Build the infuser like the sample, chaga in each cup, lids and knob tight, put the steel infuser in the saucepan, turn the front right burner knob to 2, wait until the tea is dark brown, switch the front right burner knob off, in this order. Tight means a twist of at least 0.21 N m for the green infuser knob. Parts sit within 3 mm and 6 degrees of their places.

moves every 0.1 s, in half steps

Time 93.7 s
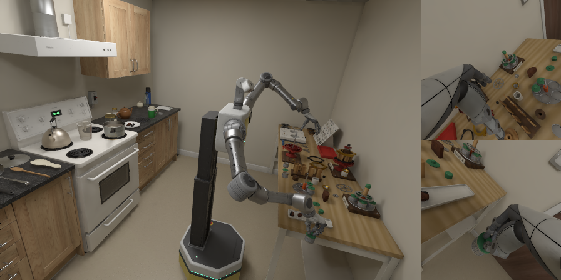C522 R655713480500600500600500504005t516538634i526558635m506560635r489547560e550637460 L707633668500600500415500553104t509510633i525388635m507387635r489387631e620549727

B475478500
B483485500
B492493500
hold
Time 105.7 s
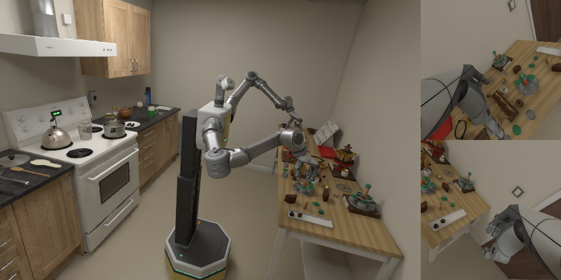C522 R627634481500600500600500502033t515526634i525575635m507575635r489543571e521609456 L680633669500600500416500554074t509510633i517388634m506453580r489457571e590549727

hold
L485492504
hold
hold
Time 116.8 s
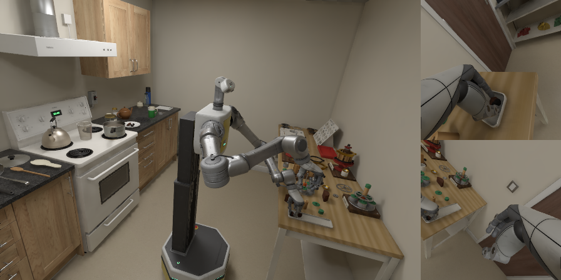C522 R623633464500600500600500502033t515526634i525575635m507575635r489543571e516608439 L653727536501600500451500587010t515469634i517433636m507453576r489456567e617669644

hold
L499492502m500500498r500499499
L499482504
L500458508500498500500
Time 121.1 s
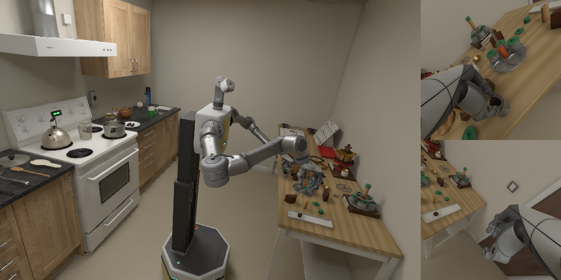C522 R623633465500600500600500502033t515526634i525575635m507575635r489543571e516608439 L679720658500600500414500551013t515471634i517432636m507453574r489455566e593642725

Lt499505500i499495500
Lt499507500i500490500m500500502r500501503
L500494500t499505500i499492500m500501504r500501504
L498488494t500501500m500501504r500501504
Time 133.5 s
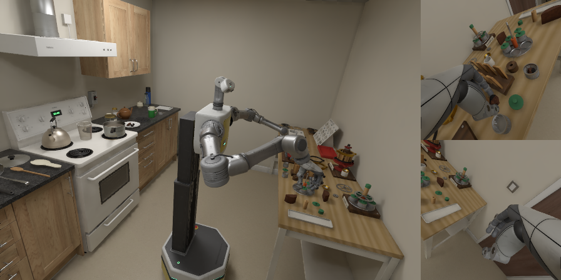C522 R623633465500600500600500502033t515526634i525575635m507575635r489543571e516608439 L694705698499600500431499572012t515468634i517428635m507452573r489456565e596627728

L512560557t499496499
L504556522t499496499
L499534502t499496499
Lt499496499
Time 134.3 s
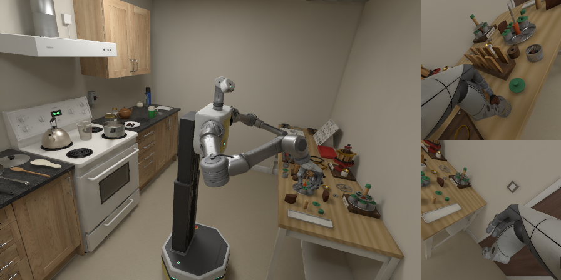C522 R623633465500600500600500502033t515526634i525575635m507575635r489543571e516608439 L695717706500600500430500571012t515468634i517428635m507452573r489456565e598635724

Lt499496499
L499496498t499496499
L499496496t499496499
Lt499496499
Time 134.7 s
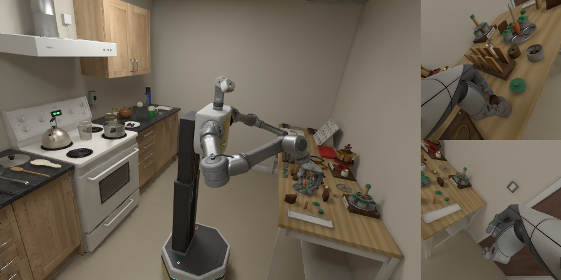C522 R623633465500600500600500502033t515526634i525575635m507575635r489543571e516608439 L696717705500600500430500571012t515468634i517428635m507452573r489456565e598635724

Lt499496499
Lt499496499
Lt499496499
L496504501t500498500i500502500
L494514502500502500500t500499500i500501500
L494516502t500501500i500499500
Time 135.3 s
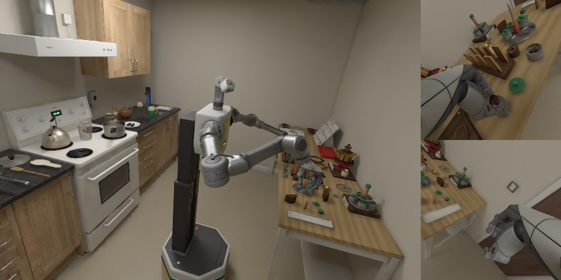C522 R623633465500600500600500502033t515526634i525575635m507575635r489543571e516608439 L695718705500600500430500572013t515469634i517428635m507452573r489456565e598636723

L496508501
Lt500501500i500499500
Lt500501500i500499500
Lt499504500i500496500
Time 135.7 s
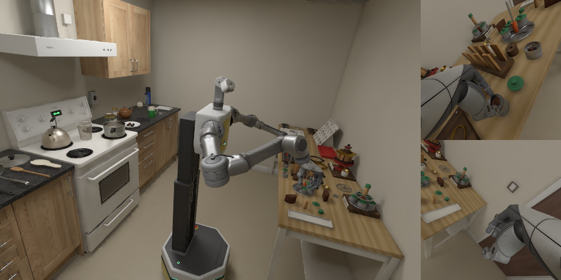C522 R623633465500600500600500502033t515526634i525575635m507575635r489543571e516608439 L695720705500600500430500572014t515470634i517427635m507452573r489456565e598637723

Lt499506500i500496500m500500502r500500502
L498496501r500501504
L498492501m500501505r500501505
L498478501i499500500m500501505
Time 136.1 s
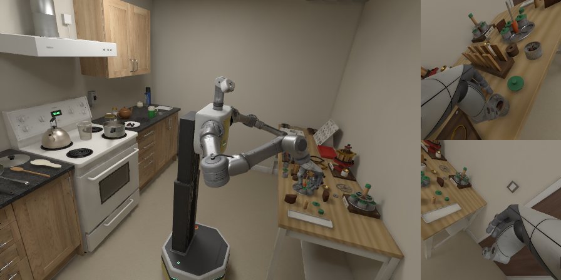C522 R623633465500600500600500502033t515526634i525575635m507575635r489543571e516608439 L695719706500600500430500572022t514476634i517423635m507453576r489457569e598637723

L498460499r500500502e505472509
L498460499
L498478499
hold
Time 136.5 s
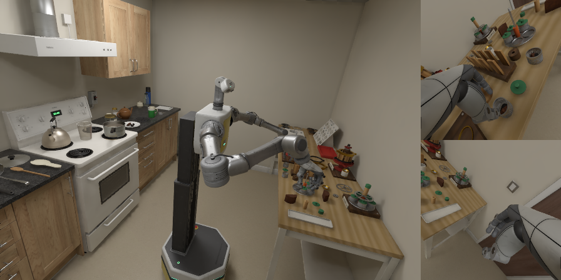C522 R623633465500600500600500502033t515526634i525575635m507575635r489543571e516608439 L695713705500600500430500572022t514476634i516422635m507454579r489457571e598632725

L498498501
hold
hold
hold
L496496501
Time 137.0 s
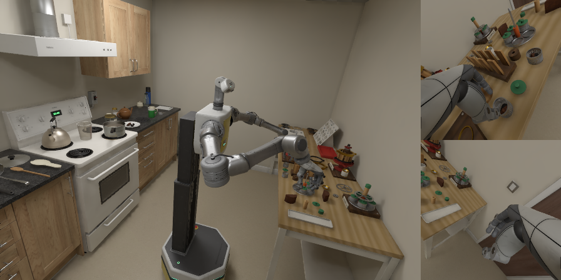C522 R623633465500600500600500502033t515526634i525575635m507575635r489543571e516608439 L695713706500600500430500572022t514476634i516422635m507454579r489457571e598632725

hold
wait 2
Lt500501500i500498501m500499502
L496498499t499508501i501490502m499499513
Lt497520501i504479501m498489534
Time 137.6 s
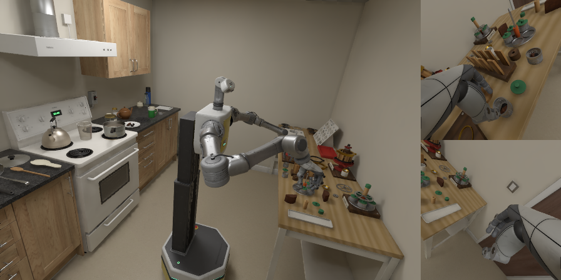C522 R623633465500600500600500502033t515526634i525575635m507575635r489543571e516608439 L695713706500600500430500572026t514478635i516418637m506454584r489457571e598632725

Lt495528499i507473499m499459549
Lt496525497i506479498m499444539
Li505487498m502449518
Li503495499m502471503
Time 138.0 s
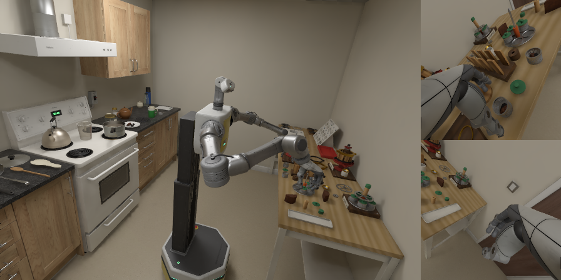C522 R623633465500600500600500502033t515526634i525575635m507575635r489543571e516608439 L695713706500600500430500572092t509506634i523391636m505406635r489457571e598632725

Lt500502500
hold
L497498497500492500500t501492501i500504500m500504499
L495500491500480500500t502489501i500507501m500508500
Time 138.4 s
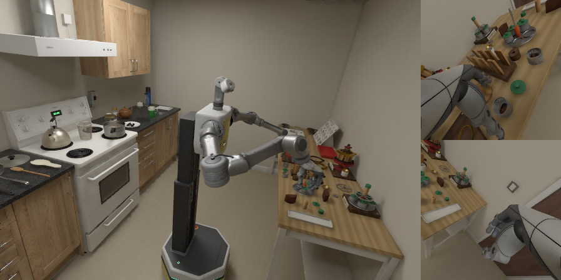C522 R623633465500600500600500502033t515526634i525575635m507575635r489543571e516608439 L695713706500600500429500570103t509508633i525389635m507388636r489457571e597631726

L494502485500472500500t502488500i500509500m500510500
L493502481500468500500t502489500i500509500m500510500
L493500483500468500500t502490500i500510500m500510500
L491502484500470500500t502490500i500510500m500511500
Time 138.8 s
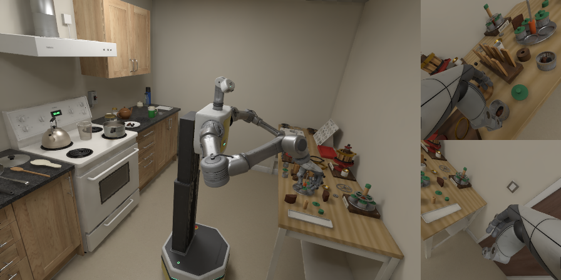C522 R623633465500600500600500502033t515526634i525575635m507575635r489543571e516608439 L694714702499600500415499552075t512492634i525402636m506402635r489457571e594628729

L491502484499470498500t502490500i500510500m500511500
L493502481499468498500t502489500i500510500m500511500
L493502483500468500500t502490500i500510500m500510500
L493502483500468500500t501491501i500511500m500510500
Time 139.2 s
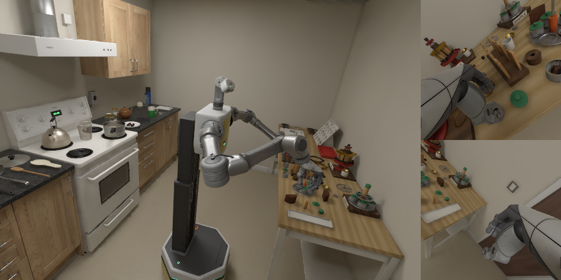C522 R623633465500600500600500502033t515526634i525575635m507575635r489543571e516608439 L693714699499600500405499531048t514479634i525415636m506416636r489457571e591629730

L493502483499468498500t500499500i500505500m500505500
L494502485499468498500t500498500i500505500m500505500
L493502483500470500500m500502499
L493502483500470500500t500496499i500503499m500502499r500500498
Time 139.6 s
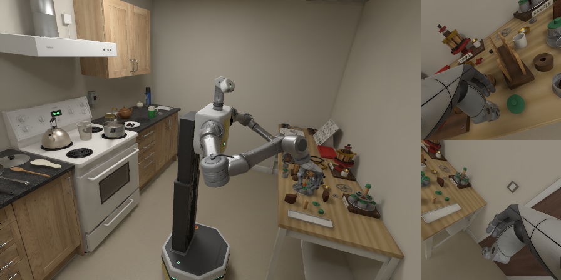C522 R623633465500600500600500502033t515526634i525575635m507575635r489543571e516608439 L692715695499600500400499508036t514476634i525423636m506423635r489457571e588637729

L493502483500468500500t500499500i500502500m500502500r500500501
L494504485500468500500t500499500i500502500m500501500r500500501
L494504485502470499500t500498500i500502500r500500499
L494502485502470499500t500499500i500501500r501500500
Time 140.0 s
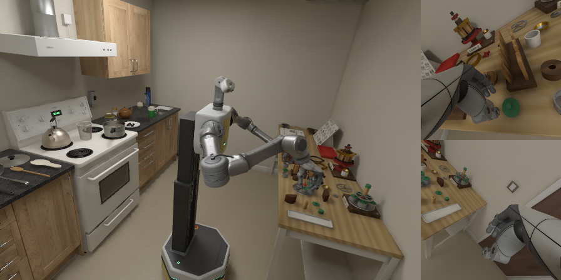C522 R623633465500600500600500502033t515526634i525575635m507575635r489543571e516608439 L691716692500600500401499484032t515473634i525426635m506425635r489457571e588645727

L493504483500468500500t500501500i500499500r500500501
L493504483500468500500t500501500r500500501
L494506485502474499500
L494508485502480499500e513520480
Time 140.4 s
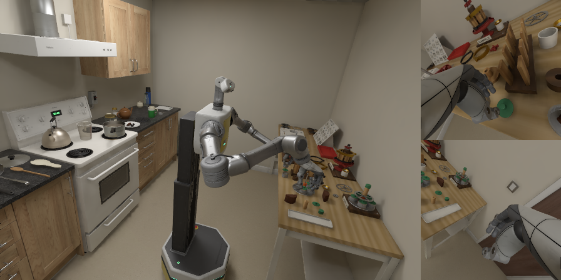C522 R623633465500600500600500502033t515526634i525575635m507575635r489543571e516608439 L690718688500600500408500462033t515474634i525425635m506425635r489457571e589651722

L494510485500482500500
L494510487500484500500
L495508491500488500500
hold
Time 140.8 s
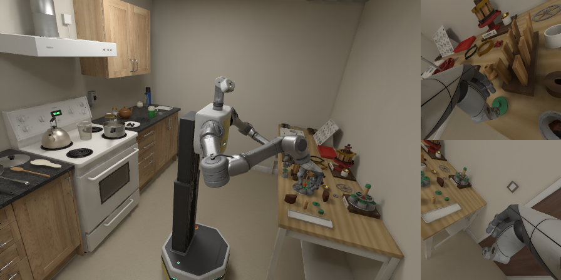C522 R623633465500600500600500502033t515526634i525575635m507575635r489543571e516608439 L689720686500600500413500451033t515474634i525425635m506425635r489457571e590655719

hold
hold
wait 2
L500500500
hold
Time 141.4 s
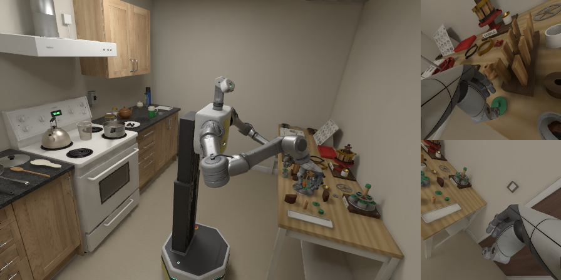C522 R623633465500600500600500502033t515526634i525575635m507575635r489543571e516608439 L689720685500600500413500451033t515474634i525425635m506425635r489457571e591655719

L498500501
hold
hold
L498516507t500499500i500502500
L497534513t501496500i500505500m500504500
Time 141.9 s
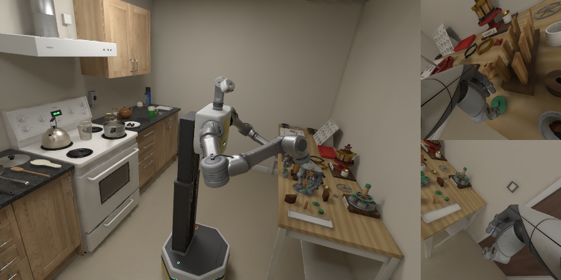C522 R623633465500600500600500502033t515526634i525575635m507575635r489543571e516608439 L689722686500600500413500451033t515474634i525425635m506425635r489457571e590656718

L499534511
L499526504i500505500m500504501
Lt500497501i500505500m500504501
L496502499i500505500m500504500
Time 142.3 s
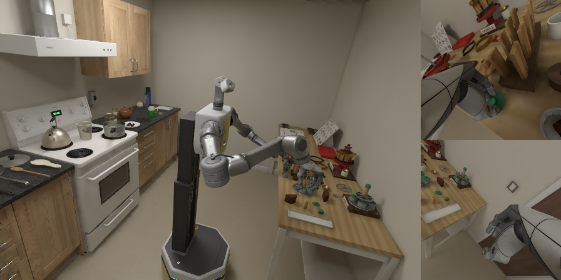C522 R623633465500600500600500502033t515526634i525575635m507575635r489543571e516608439 L690728687500600500413500451023t515469634i525432635m506430636r489457571e590659717

Lt501496500i500505500m500506500
Lt501494500i500505500m500505500
Lt501494500i500505500m500505500
Lt501495500i500505500m500506500
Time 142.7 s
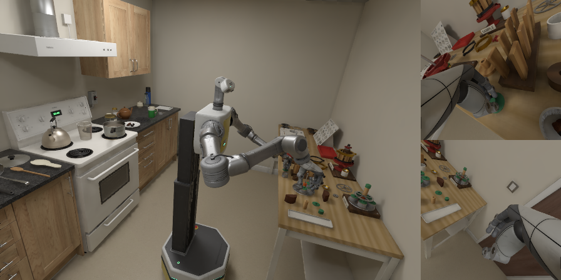C522 R623633465500600500600500502033t515526634i525575635m507575635r489543571e516608439 L689728687500600500413500451009t516463635i526438636m506437636r489457571e590659717

Lt501495500i500506500m500505500
Lt500498499i500502499m500501499
L498500501t501492497i499503498m500502498r500500499
Lt501486495i499505497m500505496r500500497
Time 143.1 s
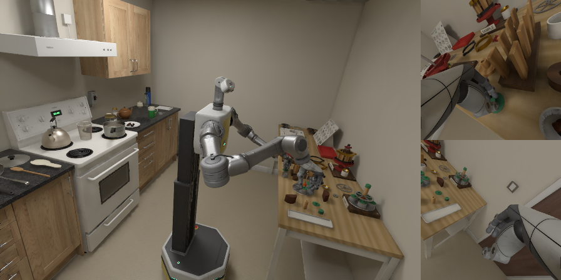C522 R623633465500600500600500502033t515526634i525575635m507575635r489543571e516608439 L689728687500600500413500451007t517462634i526440635m506438635r489457571e590659717

L498492501t502484495i498507498m500507497r500500497
L499482502t501486495r500500497
L500458508t501487495i498507497r500500497
L505438519t501487496r500500497e508462521
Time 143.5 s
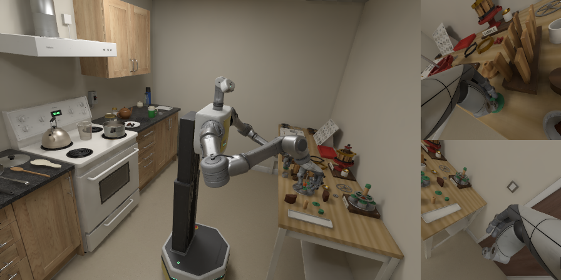C522 R623633465500600500600500502033t515526634i525575635m507575635r489543571e516608439 L690722688500600500413500451005t517461634i525440635m507438635r489457566e590657718

L517438553t501487496r500500497e506450528
L525452582t501487496r500499497
L525474582t501487496r500499497
L518492564t501487496r500499497
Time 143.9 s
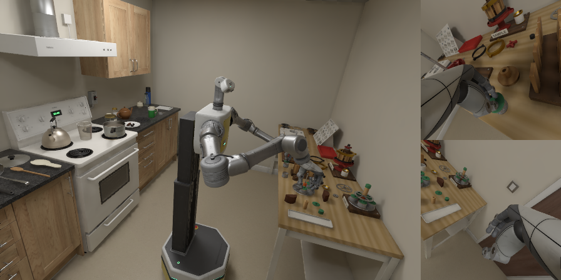C522 R623633465500600500600500502033t515526634i525575635m507575635r489543571e516608439 L695714704499600500413499451005t517461634i525440635m507439635r489456562e590647724

L509500533t501487496r500499498
Lt501487496
Lt501487496r500498499
Lt501487496
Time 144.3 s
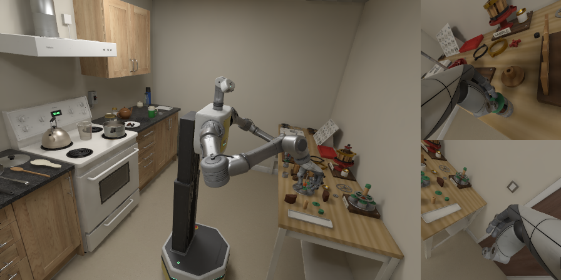C522 R623633465500600500600500502033t515526634i525575635m507575635r489543571e516608439 L696714706500600500413500451005t517461634i525440635m507439635r489454560e590647724

Lt501487496
Lt501487496
L498506501t501487496
L496518499501500498500t501487496
L495522497t501487496i499507498
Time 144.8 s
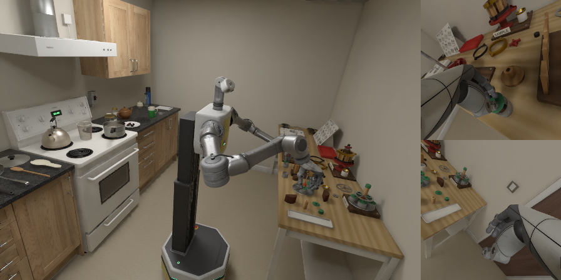C522 R623633465500600500600500502033t515526634i525575635m507575635r489543571e516608439 L696716706500600500413500451005t517461634i525440635m507439635r489453560e590648723

L498516499t501487496
L498512501t501487496
L498510501t501487496
L498514501t501487496
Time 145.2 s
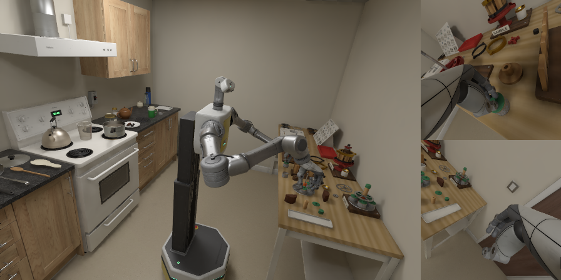C522 R623633465500600500600500502033t515526634i525575635m507575635r489543571e516608439 L696719706501600500413501451005t517461634i526440635m507438635r489453560e590650722

L496518499t501487496
L496522499t501486496
L498522501t501487496
Lt501486495
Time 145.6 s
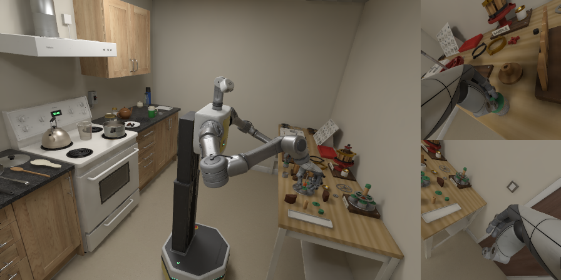C522 R622633464500600500600500502033t515526634i525575635m507575635r489543571e516608439 L696720706502600501413502451005t517461634i526441635m507439635r489453560e590651722

Lt501486495
Lt501486495
L496520501t501486495
Lt501486495
L496510501t501486496
L496490501t501486496
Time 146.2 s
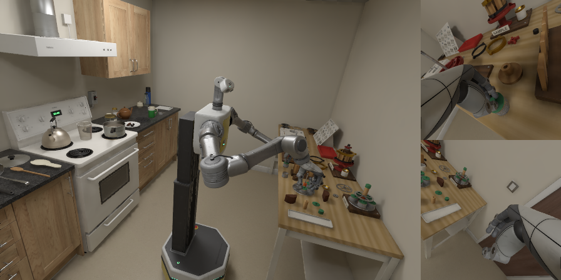C522 R622633464500600500600500502033t515526634i525575635m507575635r489543571e516608439 L696720706501600501413501451005t517461634i526441635m507439635r489453560e590651722

L498476501t501486496e505480509
L498468501t501486496
L492458494t501487495
L484446482500498500500t501487495
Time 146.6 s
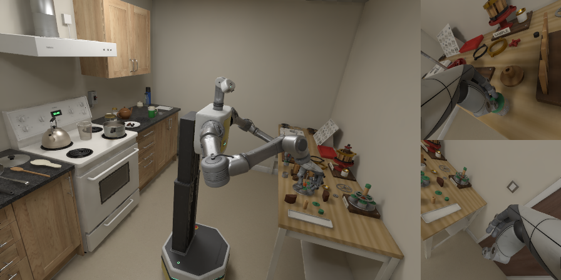C522 R623633465500600500600500502033t515526634i525575635m507575635r489543571e516608439 L695714705501600500413501451005t517460634i526441635m507438635r489453560e590647724

L472446458500496500500t501487495
R498500499 L454460426500492500500t501487496
L442476404501490502500t501487496
L437490395499490502500t501487496e507526481
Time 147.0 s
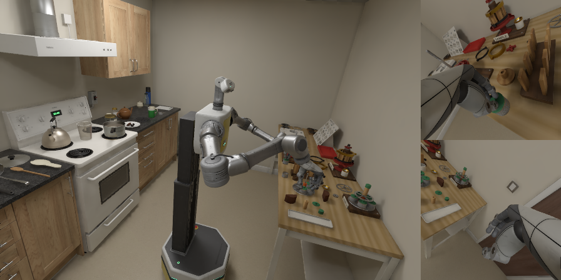C522 R623633465500600500600500502033t515526634i525575635m507575635r489543571e516608439 L688706694501600501415502447005t517461634i526441635m507438635r489453560e588647725

L440496390499490502500t501487496
L448496388500490500500t501487495
L461498384500492500500t501487495
L479500379499492502500t501487495e551550423
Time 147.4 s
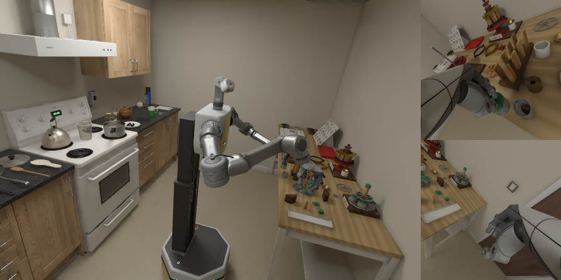C522 R623633465500600500600500502033t515526634i525575635m507575635r489543571e516608439 L677705671502600501419502441005t517460634i526441635m507438635r489453560e592656717

L499500378499490502500t501487496e563544408
L516498379501490502500t501487496e568538394
L529498382500490500500t501487496e568530386
L539498385500492500500t501487496e565520384
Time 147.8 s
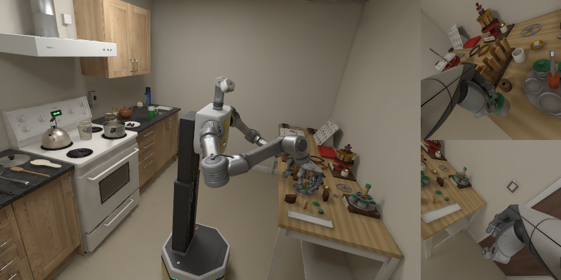C522 R623633464500600500600500502033t515526634i525575635m507575635r489543571e516608439 L679705641501600501425501434005t517461634i526441635m507438635r489453560e606665695

L542506391500492500500t501487496e557512384
L542518397498492501500t501487496e547508385
L532532421498494499500t501487496e529508409
L517544456t501487495e510510445
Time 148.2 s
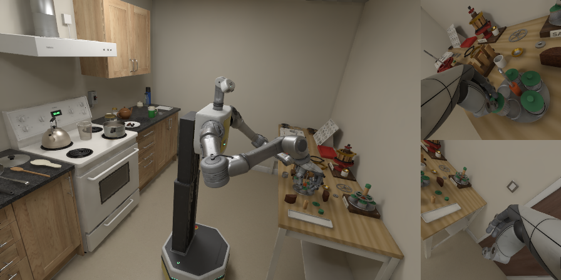C522 R623634464500600500600500502033t515526634i525575635m507575635r489543571e516607439 L688709619500600501428500430005t517461634i526441635m507438635r489453560e616667672

L504540484499500498500t501487495
L500520500t501487495
Lt501487496
Lt501487496
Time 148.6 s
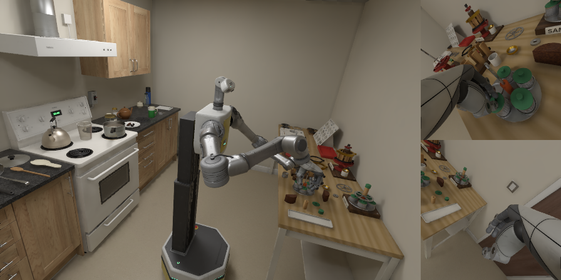C522 R623633464500600500600500502033t515526634i525575635m507575635r489543571e516607439 L689715616500600501429501430005t517460634i526441635m507438635r489453560e615668669

Lt501487496
Lt501487496
L497500505t501487496
L498502507503500497500t501487496
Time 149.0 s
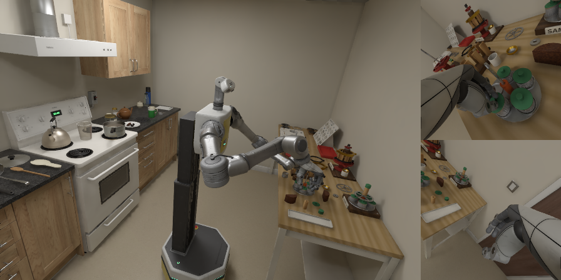C522 R623634464500600500600500502033t515526634i525575635m507575635r489543571e516607439 L689715616500600501428501430005t517461634i526441635m507438635r489453560e615668669

L497504505505500495500t501487495m500507496
L499510502t501487495
L499512502t501487496
L499510502
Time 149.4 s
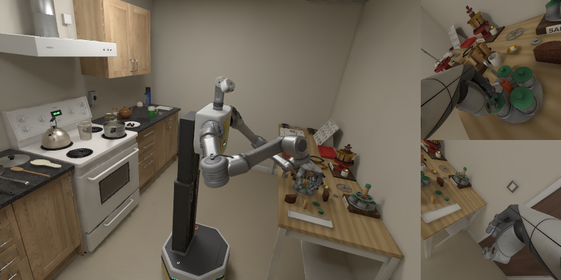C522 R623633464500600500600500502033t515526634i525575635m507575635r489543571e516607439 L689717617503600503429504430005t517461634i526441635m507438635r489453560e615669669

L499506502
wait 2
L499500502
hold
L499500504
L499502504
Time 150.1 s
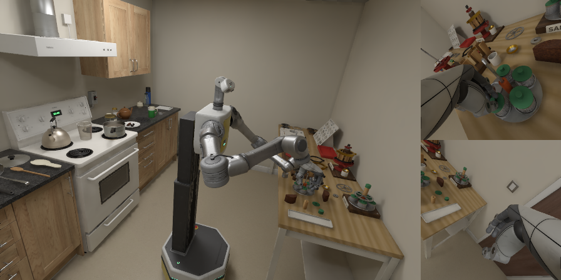C522 R623633464500600500600500502033t515526634i525575635m507575635r489543571e516607439 L689718617503600503428504430005t517461634i526441635m507438635r489453560e614669669

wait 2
L499500504t501493498i499503499m500503499
L499498504t500501500i500501500m500501500
Li500499500m500499500
hold
